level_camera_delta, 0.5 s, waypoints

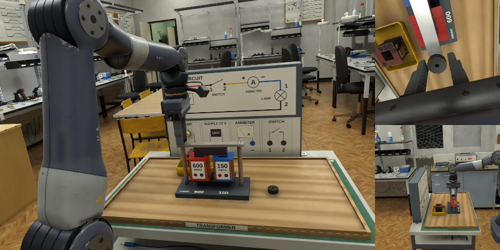R -44 256 772, 0 100 0, -22 0 -98, 36. Camera 1294, -3 27 96, 99 10 0

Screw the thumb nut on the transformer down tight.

R499500500500454500500
